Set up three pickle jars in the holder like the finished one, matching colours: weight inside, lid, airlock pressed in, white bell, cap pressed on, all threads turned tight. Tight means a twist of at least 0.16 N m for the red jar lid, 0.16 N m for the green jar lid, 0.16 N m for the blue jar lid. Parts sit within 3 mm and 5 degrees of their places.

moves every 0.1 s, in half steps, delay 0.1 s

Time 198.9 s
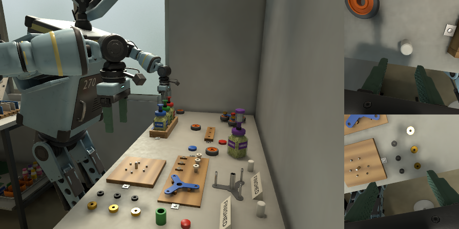C516 R461557423500600500476500403080e389510395 L488602658500600500470500405046e424512683

L501500498
L504504497
L514522489
L525542481
L521548486
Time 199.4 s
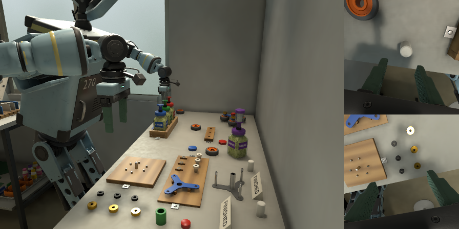C516 R461557423500600500476500403080e389510395 L490606657500600500470500405046e429514682

L510542494
L503524499
hold
L500500500
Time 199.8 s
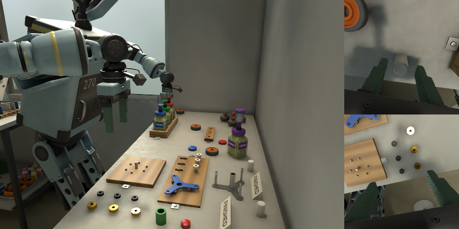C516 R461557423500600500476500403080e389510395 L493613655500600500470500405046e433517682

L500500500500500500471
hold
hold
hold
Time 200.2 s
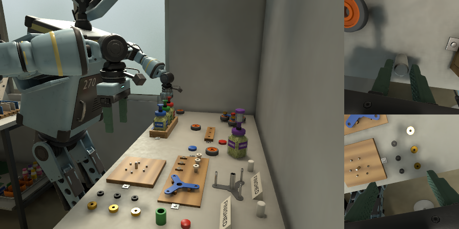C516 R461557423500600500476500403080e389510395 L493613655500600500470500405022e433517682

hold
hold
L500472500
L498438499
L498406499e461484507
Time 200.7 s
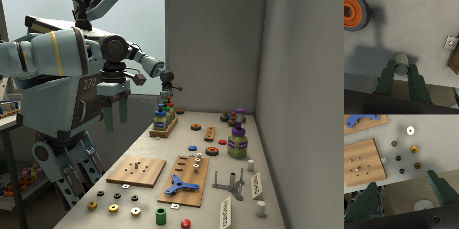C516 R461557423500600500476500403080e389510395 L492607655500600500470500404022e430515682

L498386499e459486506
L498374495e464488504
L499372488
L498380472
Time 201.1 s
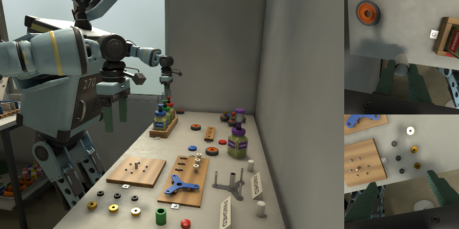C516 R461557423500600500476500403080e389510395 L492580654501600500471501404022e422512683

L499384450499500502500
L497400422
L496420402
L497444386
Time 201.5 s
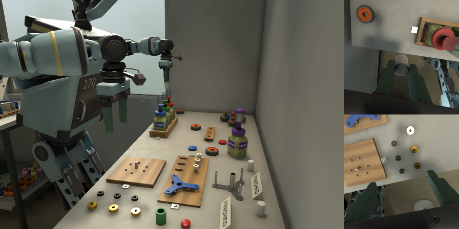C516 R461557423500600500476500403080e389510395 L492558639501600500471501404022e429513682

L497462377
L498476373
L496486372
L497500379e611518442
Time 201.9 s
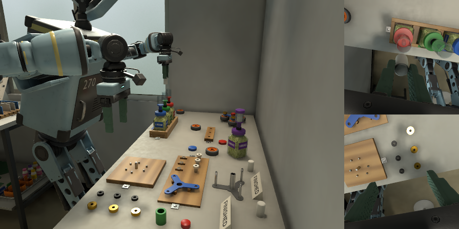C516 R461557423500600500476500403080e389510395 L491552612500600500471501404022e452517675

L496512393e593510442
L497524427
L499532459
L499526484499500502500
